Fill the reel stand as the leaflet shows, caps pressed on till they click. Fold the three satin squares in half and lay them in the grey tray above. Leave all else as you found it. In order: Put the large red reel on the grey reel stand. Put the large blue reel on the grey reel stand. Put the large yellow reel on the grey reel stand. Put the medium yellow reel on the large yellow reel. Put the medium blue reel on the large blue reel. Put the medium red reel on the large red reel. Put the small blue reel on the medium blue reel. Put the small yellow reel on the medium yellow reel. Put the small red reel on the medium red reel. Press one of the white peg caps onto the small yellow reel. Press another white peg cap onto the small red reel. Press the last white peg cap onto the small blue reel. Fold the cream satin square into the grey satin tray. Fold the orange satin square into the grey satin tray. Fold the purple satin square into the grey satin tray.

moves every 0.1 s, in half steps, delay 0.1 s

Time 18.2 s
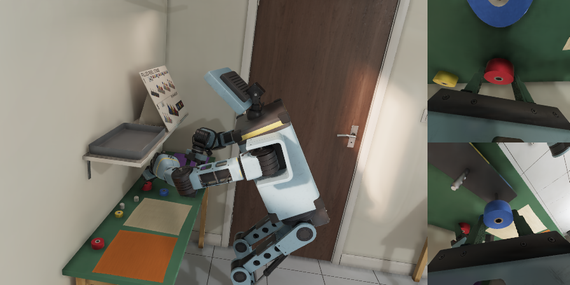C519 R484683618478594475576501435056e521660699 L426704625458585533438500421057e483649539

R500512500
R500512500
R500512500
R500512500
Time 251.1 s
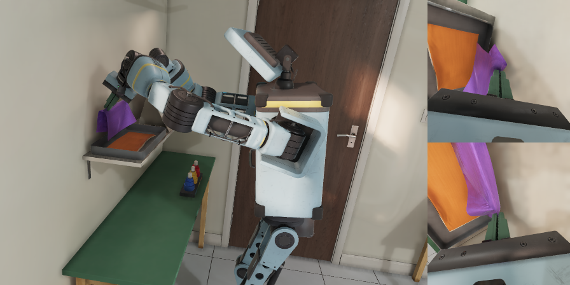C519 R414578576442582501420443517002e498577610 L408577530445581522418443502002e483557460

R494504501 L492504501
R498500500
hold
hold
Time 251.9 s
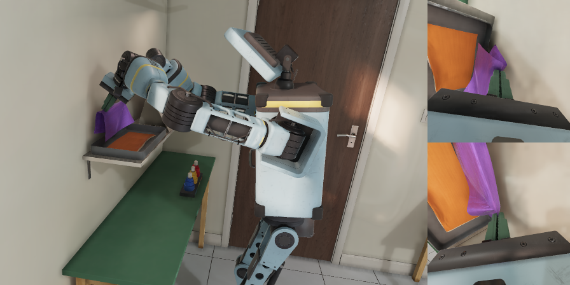C519 R413579576443582503419444516002e498576609 L406578531447582522417445502002e482557462

hold
R500502500500500498500
R500502500502500498500 L500502500502502498500
R500502500
R502504498504500497500 L502504498
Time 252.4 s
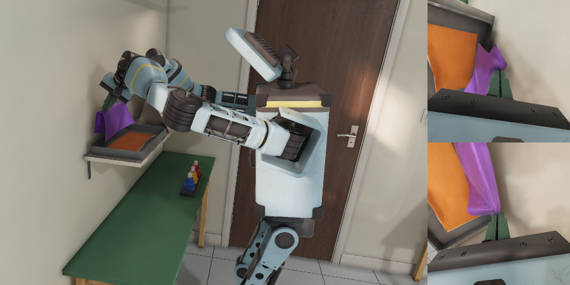C519 R413579576444583503418444516002e498576609 L406578531447582523416445502002e482558462

R502506500506500497500 L502504498500500498500
R502504500506498497500 L502506500502500498500
R500506500506498497500 L502506500502500498500
R500508500505500495500 L502508500501502496500
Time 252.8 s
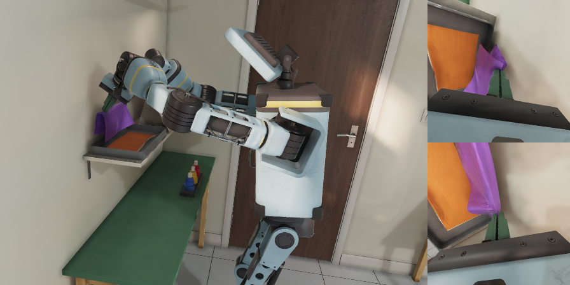C519 R413580576446584506417445513002e498575608 L406579531448582523416446502002e482558462

R502508500507500495500 L502508498501502496500
R502508498507500495500 L502508498501500496500
R502510498509500495500 L502510500501500496500
R504510499510500497500 L502510500
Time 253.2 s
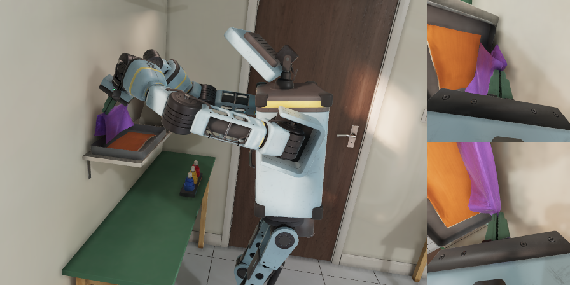C519 R413582576449585510415448511002e498574605 L407581530451583525414449502002e482559462

R502512502508500497500 L502512500502502498500
R502514502508500497500 L502514500
R504514499510500497500 L504516499502500498500
R504516497508500497500 L506516497502500498500
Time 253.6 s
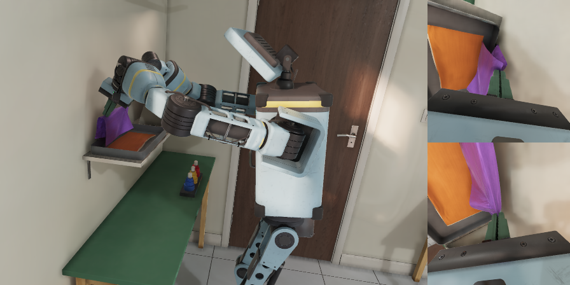C519 R414585576451586515414449507002e498574604 L407584530452584526413450502002e482561461

R508516497506500497500 L508516499
R512516498506500499500 L512516498
R516516500 L516514498
R520516499 L520514497502500500500e507502479
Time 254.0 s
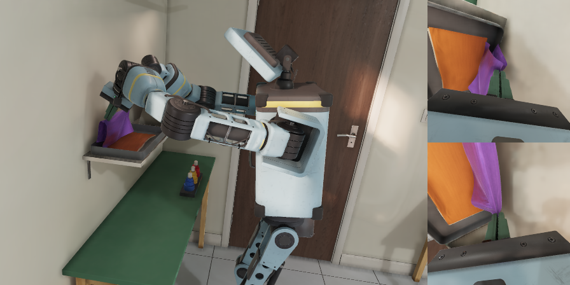C519 R415588576452586520413451504002e498576604 L409587530453584527413451502002e482563458

R522514497 L522516497
R522514497 L522516497
R522520497499502496500 L522520497499500496500
R520518497499502494500e500514512 L522518497499502494500
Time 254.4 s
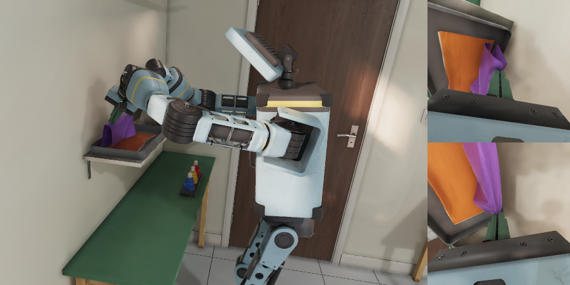C519 R420591575452585520413450504002e498581607 L413590529453584527413451501002e483564454

R522518497499500494500e500510512 L522516497499502494500
R522520499499500494500 L522518497499502492500
R522516497499502494500 L522514499499502494500
R522518497499502492500 L522520497499502494500
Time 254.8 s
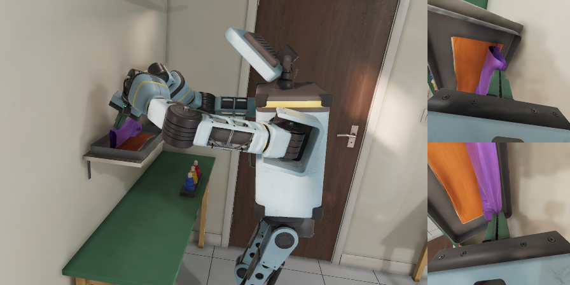C519 R425595574456588520411454505002e498585609 L418594528457586527411455503002e483566451

R522520497499500492500 L522522497499500492500
R520520497499500492500e502508512 L520520497499500492500
R520520497499502492500e502502512 L520520497497502492500
R520520499499502492500e501502510 L520520497499502492500
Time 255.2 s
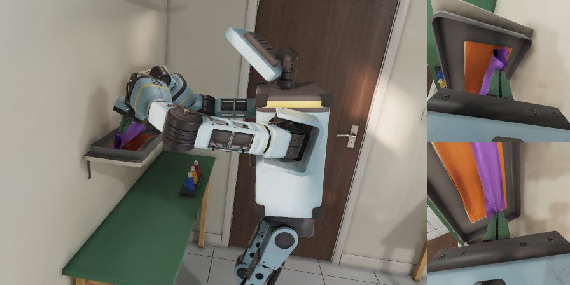C519 R429599574460590519409459506002e499587610 L423598528461588527409459503002e484567449

R520520497499500492500e503504510 L520518497499502492500
R520520497499502492500e501504510 L520522497499502492500
R520520497499502492500e501504508 L520522497499502492500
R520522497499500492500e501506508 L520522497499502492500
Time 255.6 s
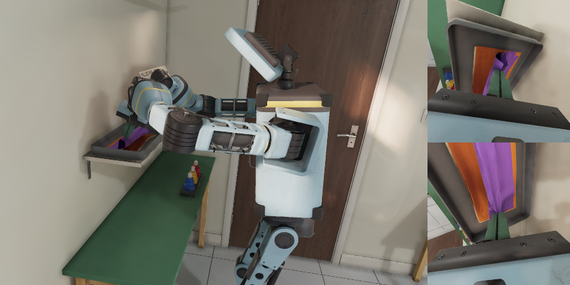C519 R434604573466592519407464508002e499588613 L427603527466590526407464505002e484569448

R518520497499500492500e501502508 L518518497499502492500
R516520498499502492500e501502508 L518520497499502492500
R514518498499502494500e501502508 L514518498499502494500
R512514500499500494500e501500508 L512514498499502494500
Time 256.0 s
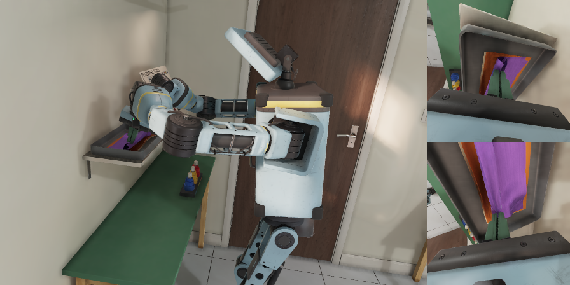C519 R437608572471594519405469509002e499589614 L431607527472592526405469507002e484571447

R512512498e501498508 L512512498
R510510499499500496500e501496508 L510512499499500496500
R506508499e501494506 L506510499
R504506499500502498500e501492506 L504506499500500498500
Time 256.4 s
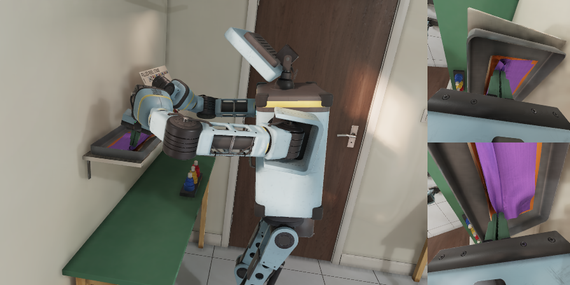C519 R440611572474595518404472509002e500589616 L433610526475593526404472508002e485572446

R502504500 L502502500
hold
hold
hold
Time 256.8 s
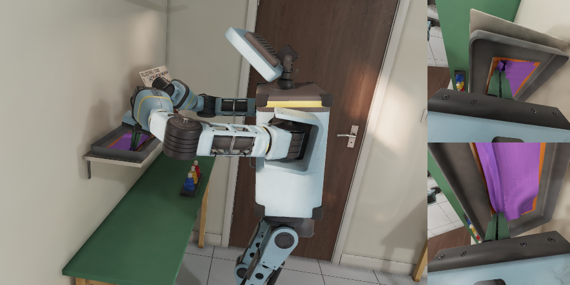C519 R440612572475595518404473510002e500588617 L434611526476594526404473508002e485572446

R498494500 L496494501
R494490501e498482502 L494490501
R488484502500498502500e499472504 L490486503500500502500
R484482504e498472502 L484482502
R482476503501500504500e498466498 L480476503501498504500
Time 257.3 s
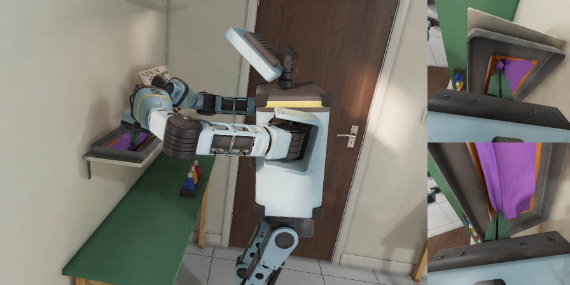C519 R439610572475595518404473509002e500584617 L433609526475593526404473508002e484571447

R480474501503500504500e497460496 L480474503501498504500
R478470501503500504500e497464492 L479470505501500504500
R478472503503500504500e498474488 L476472504501500504500
R476472504503498504500 L476472504503498504500
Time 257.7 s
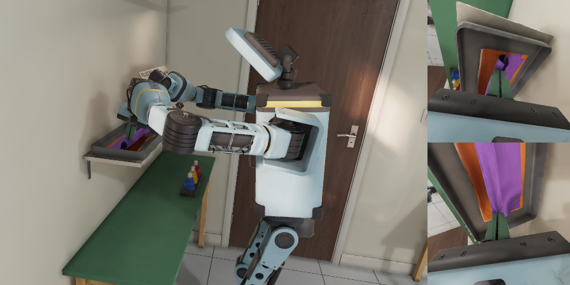C519 R435604573472594520405470509002e499577616 L428604527473593526405470507002e483569449

R476470504503498504500 L476470504503498504500
R476474504505500503500 L476474504
R476472504 L476472504502500502500
R476470502504500501500 L478472503
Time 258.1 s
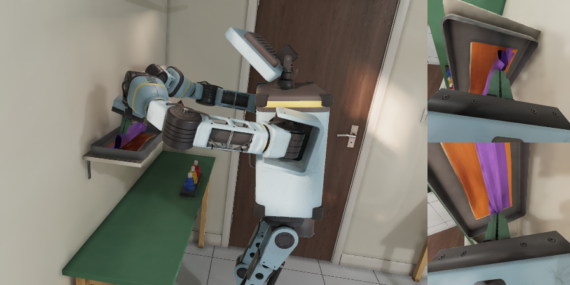C519 R430598574470593522406467507002e499572612 L423598528471592527405468506002e483566453

R478472503504500501500 L478472501502500502500
R478472503504500501500 L478472503
R478470503506500499500 L478470503
R480470503 L478472503
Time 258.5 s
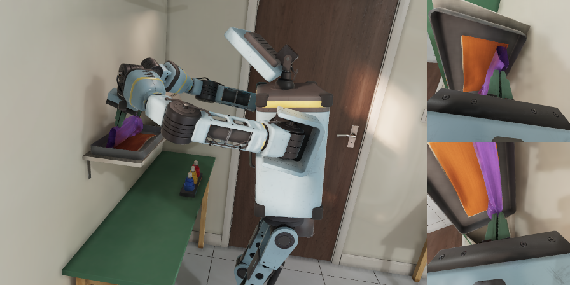C519 R425592574469592524406467507002e499566606 L418591529470591528406467506002e482564457

R480470503504498499500 L480472503502498500500e499480520
R482470503 L482470503e501478518
R486468500502500502500 L486468502e501480520
R490470499 L490470501
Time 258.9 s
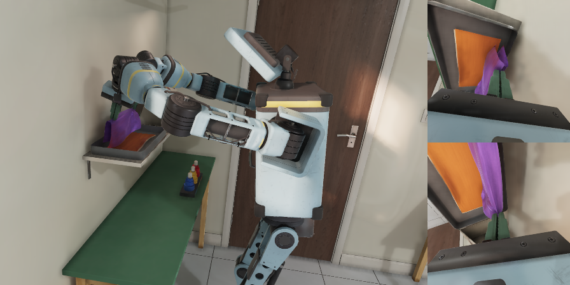C519 R420586575470592527406467505002e500560598 L414585529470591529406467504002e482560462

R492474501 L492474501
R494482501 L494484501
R496488501 L496488501
R498492500 L498492500
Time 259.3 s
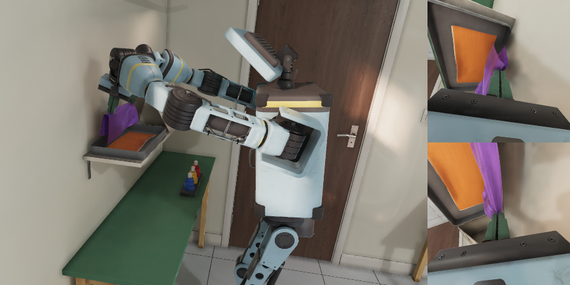C519 R419580575469591527406467505002e502555590 L412579530470591529406467505002e482557466

hold
hold
hold
hold
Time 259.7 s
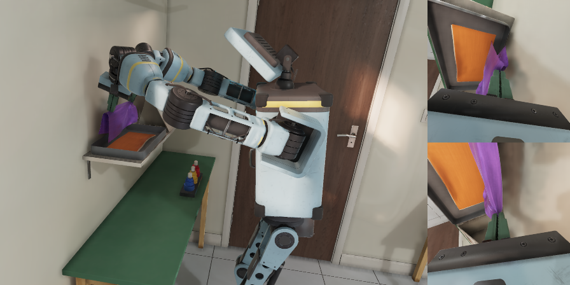C519 R418579575469591527406467505002e502555590 L412578530470591529406467505002e482556466

hold
hold
hold
hold
R498502500 L498502500
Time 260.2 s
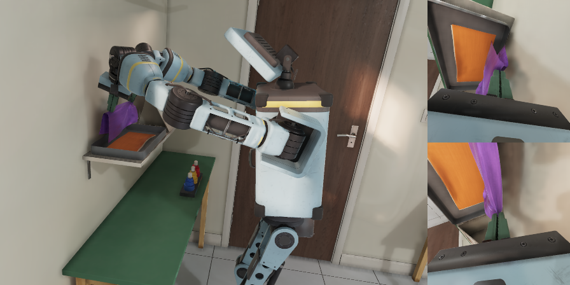C519 R418579575469591527406467505002e502555590 L412578530470591529406467504002e482556466

R496506501 L496504501
R494508501 L494508501500500502500
R492510501 L492510501
R490510501500500502500 L490512501500500502500
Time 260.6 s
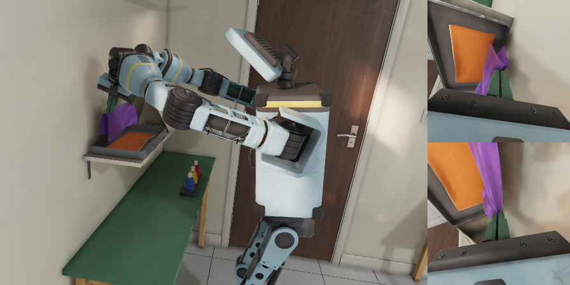C519 R417581576469591527406467505002e502555589 L411580530469591529406466504002e482557466

R492514499 L490514501
R494518501 L494518501500500502500
R496520501 L498522500
R500522500 L502522498
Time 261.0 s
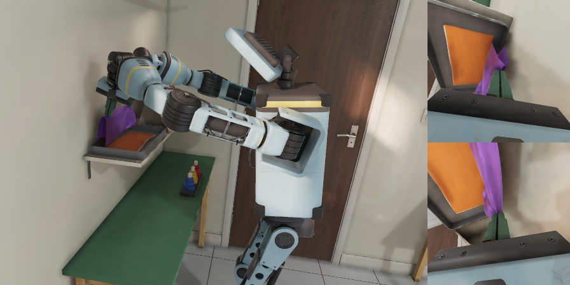C519 R416584576468591528406466505002e502557588 L409583530468590529406465505002e481559466

R506524499 L506522499
R510520501 L510522499
R514520500 L514520498
R516518498 L514518498500502500500
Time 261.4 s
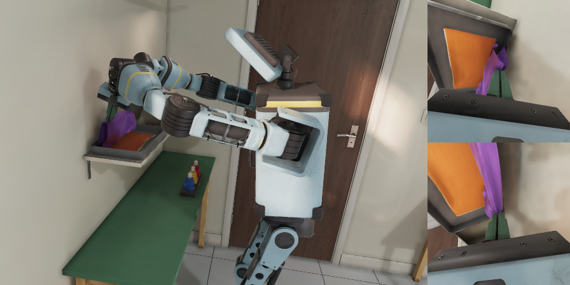C519 R418589575468591528406466505002e499562596 L411588530468590529406465504002e481562462

R518518497500502500500 L516516498
R518518497 L516518498
R518518497e498510527 L516518498500502498500
R518518499498502498500 L516518498
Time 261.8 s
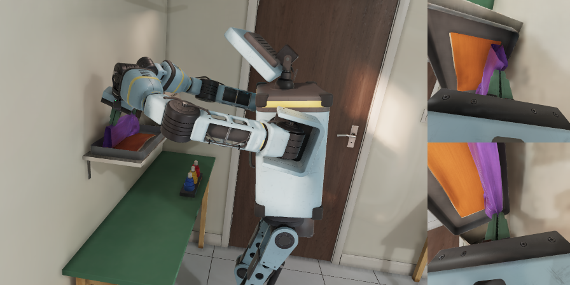C519 R421593575468591528406465506002e499565601 L414592529468590529407465505002e482564459

R518516499 L516516498
R520518497 L516518500500502498500
R520518497500502498500 L516518498
R518516497498502498500 L516516498500502498500e504502485
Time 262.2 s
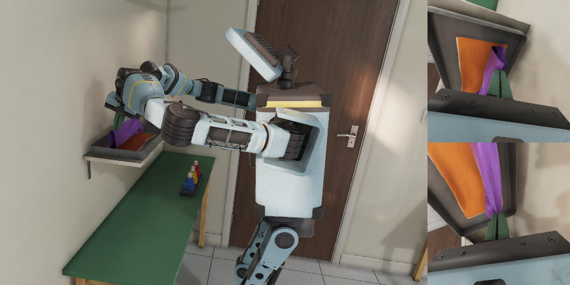C519 R426597574469591528406466507002e498569607 L418596529469590530406466507002e482567455

R518516497498502498500 L516516498500502498500
R518518497498502498500 L516516498500502498500
R516518498497502496500 L516520498500502498500
R516518498497502496500 L516518498498502498500
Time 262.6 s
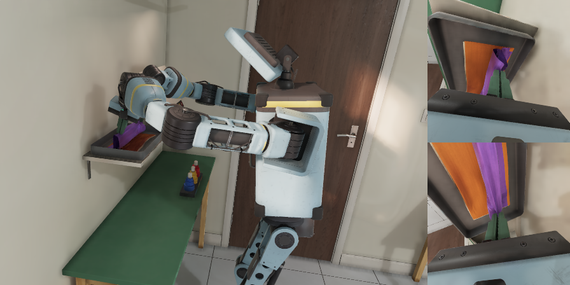C519 R429600574471592526406467509002e498571610 L421599528471591530406467508002e483567453

R518518497498502498500 L516518498497502496500
R518518499498502498500 L516518498
R518518499498502498500 L516518498498502498500
R518520497495502497500 L516518498498502498500
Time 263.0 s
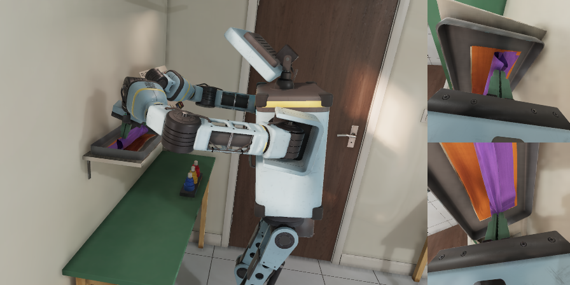C519 R433604573472593525406469511002e498575613 L424603528472592529406469509002e483569451

R516518498 L516518498497502496500
R516518498497502496500 L516518498
R516518498495502497500 L514518498497502496500
R516516498e504506516 L512518498
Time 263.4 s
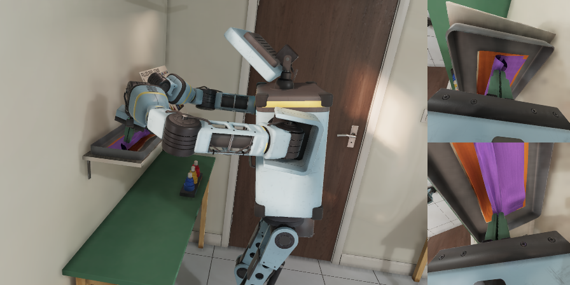C519 R436608573475594523405471513002e499578615 L428607527474593528405470511002e483571449

R512516498498500498500e504498516 L512516498499502496500
R510512499498500498500e502496512 L510512499
R510512499e501498510 L508512499498502498500
R506506499498502498500e501498508 L506508499
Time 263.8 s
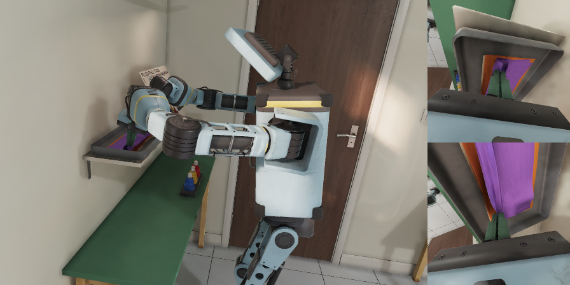C519 R439611572476595521405472514002e499579618 L430610527477593527405472513002e484572448

R504504499 L504504499
L502504500
hold
R500500500
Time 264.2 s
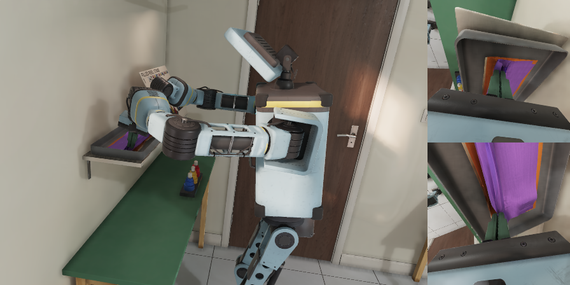C519 R440612572476595521405473515002e499579619 L431611527477594527405473513002e484573448

hold
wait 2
R498496500 L498496500
R494490501500500502500 L494490501500498500500
R488484502 L490482501
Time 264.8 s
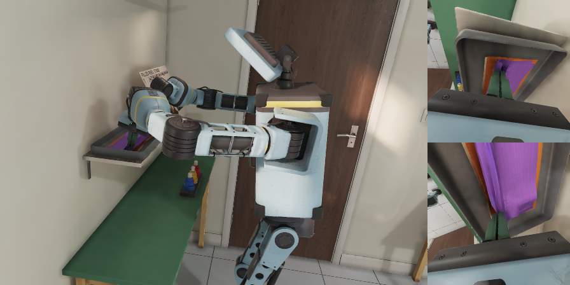C519 R440611572476595521405473515002e499579619 L430611527477593527405473513002e484572448

R484480502503502504500 L488478502502498502500
R482474503503502506500 L486476502503496504500
R480472501503502506500 L484472502503496504500
R476470504503502506500 L480470503503496504500e499482510
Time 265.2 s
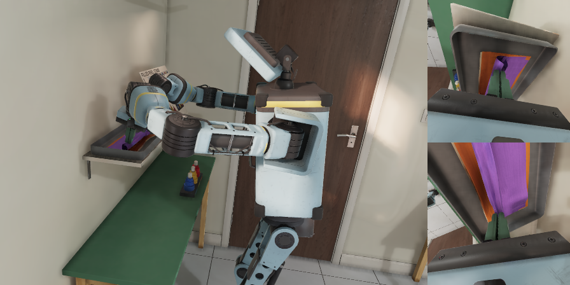C519 R437607573474594522406470515002e499576617 L428607527475593527405471511002e483571449

R477472506505502503500 L480470503503496504500e499480510
R475472506505500505500 L479472505503496504500
R474474504505500505500 L479474505503496504500
R475472506503500506500 L479472505503496504500
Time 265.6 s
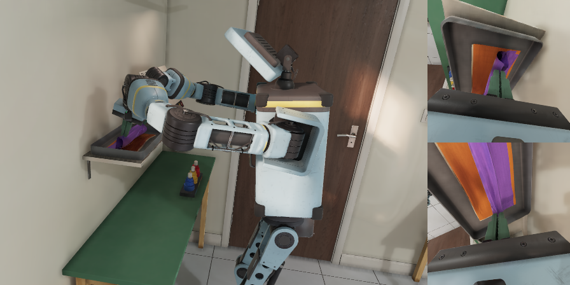C519 R431600574470592525407466515002e499571612 L423600528471592528405468507002e483567452

R474470504503500506500 L481472505503496506500
R475472506503500506500 L482474505503494506500
R475472506503500506500 L482472503503494504500
R475472506503498506500 L482472505501494504500
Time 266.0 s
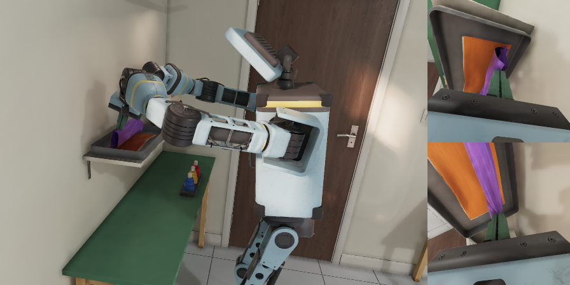C519 R426595575467591527408463515002e499567609 L420594529468590529406465503002e483565454

R473472506505498507500 L482472505501492504500
R475472506505498507500 L482472505503492506500
R474472504503498506500 L482472505503494506500
R476470504503496506500 L484470504503494504500
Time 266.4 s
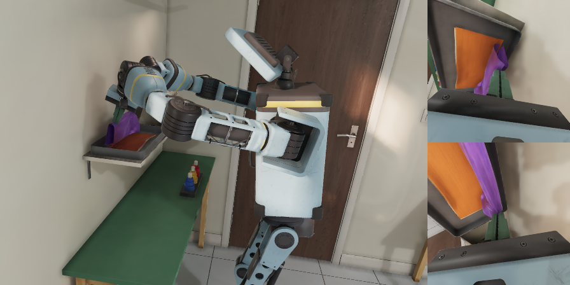C519 R420588576463588530410458512002e499562603 L415588530463588529408462497002e482562458

R479468505503496506500 L489470506503492504500
R483472507503496504500 L490472503503492504500
R486476502501494504500 L492476503501494504500
R488482502 L492482501501496504500
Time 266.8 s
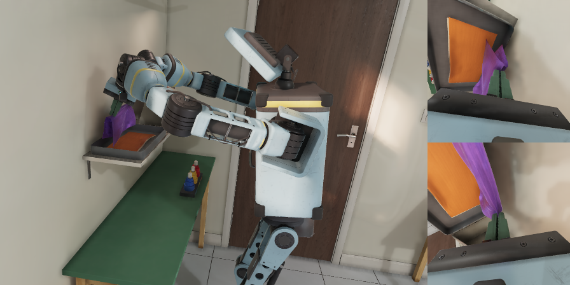C519 R416583577459586530411455509002e500559600 L413582531459587528409460493002e482560460

R492488503500498502500 L494488503
R496494501502498502500
hold
hold
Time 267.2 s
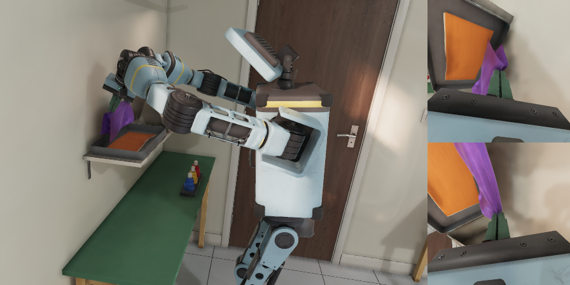C519 R414580578457585530412454506002e500558598 L412579532457586528410458491002e482558461

hold
hold
hold
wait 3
R527488494 L530488496e507488479
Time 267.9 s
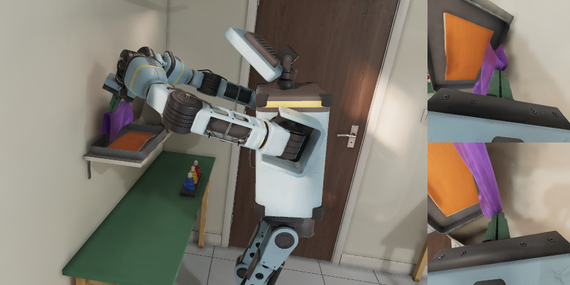C519 R414580578457585530412453506002e500558598 L412579532457586528410458491002e482558461

R560474485e502490556 L563472491e516480457
R600448467e508478555 L601446471e526472433
R622434453e519450544 L621432456e535470424
R550476497e517460534 L548476497e510488484
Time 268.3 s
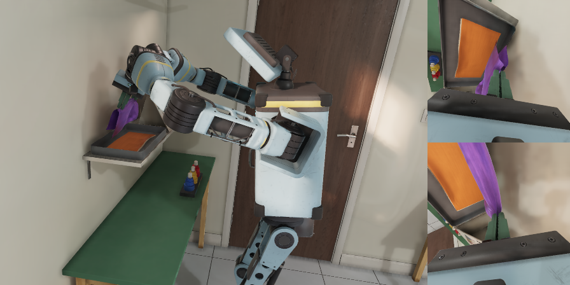C519 R425574574457585530412453506002e501556607 L424573529457586527410458491002e485555452

R448540558e502504524 L446540559e474514567
R457534537e495510509 L457534537499500496500e483512535
R543470465e509466495 L541472464e520488446
R539460466e516462498 L537462466
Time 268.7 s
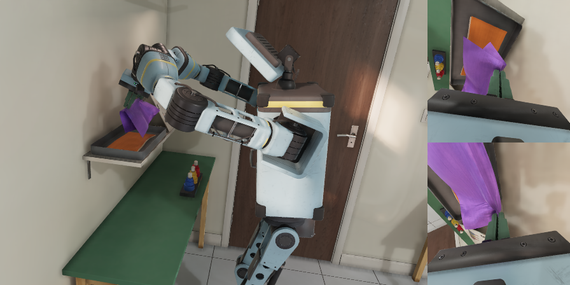C519 R427576578458586530411455507002e502553612 L425575533459587527409460491002e485555455

R466526529e499512504 L464528532
R455542537e490524503 L455544537
R512494484e501488494 L511496482
R531472463 L529472461
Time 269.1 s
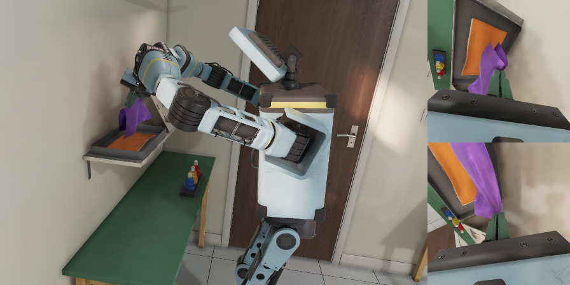C519 R428575577458586530411454506002e503551612 L426575532458586528409459491002e485555455

R502502488 L501506490
R474528516 L474530518
R469524525 L471522525
hold
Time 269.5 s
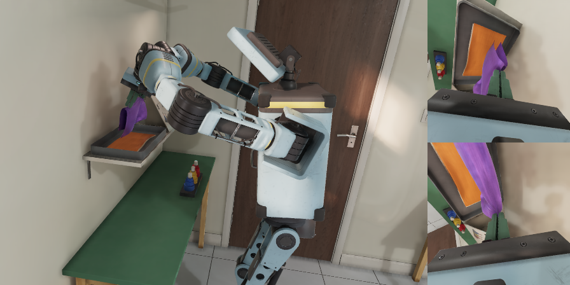C519 R429574573457585530412453506002e503550611 L428573528457586528410458491002e486555452

hold
hold
hold
L494506503
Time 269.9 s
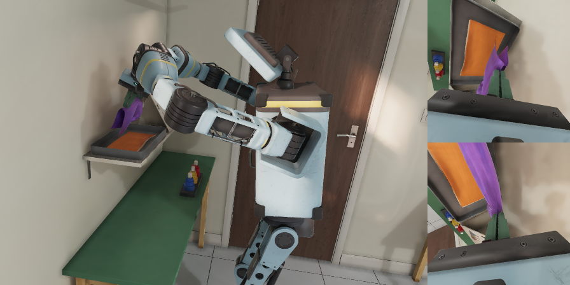C519 R428574575457585530412453506002e503550611 L426573530457586528410458491002e485555453

hold
hold
R504496497
R504496497 L504498497
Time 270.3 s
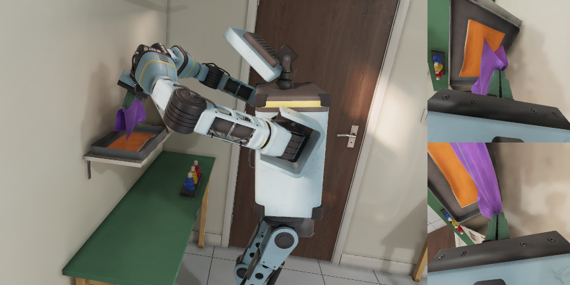C519 R427575576457585530412454506002e503550611 L425574530458586528410458491002e485555453

R502498498 L502498500
R502498498 L502498500
hold
hold
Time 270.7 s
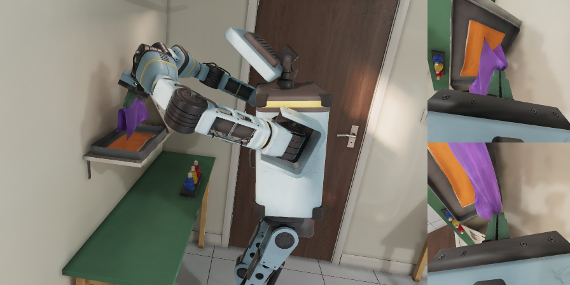C519 R428574575457585530412453506002e503550611 L426574530457586528410458491002e485555453

R500500500
hold
hold
hold
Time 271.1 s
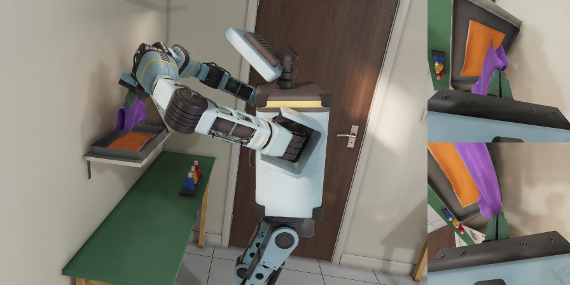C519 R428574575457585530412453506002e503550611 L426574530457586528410458491002e485555452

hold
hold
hold
hold
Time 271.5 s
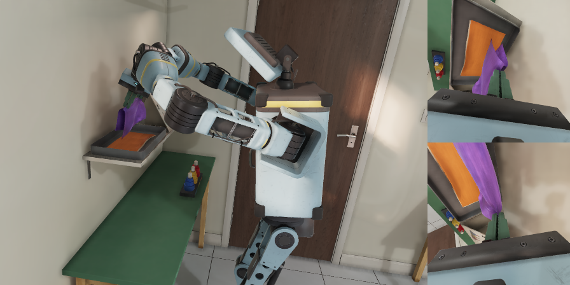C519 R428574575457585530412453506002e503550611 L426574530457586528410458491002e485555452

hold
hold
hold
hold
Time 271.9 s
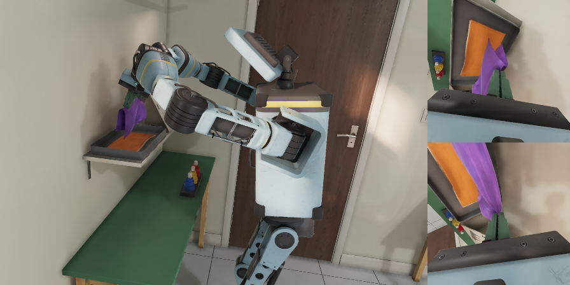C519 R428574575457585530412453506002e503550611 L426574530457586528410458491002e485555452

hold
R496502501 L496502501
R492504501 L492504499
R486510502498498500500 L486506500498498500500
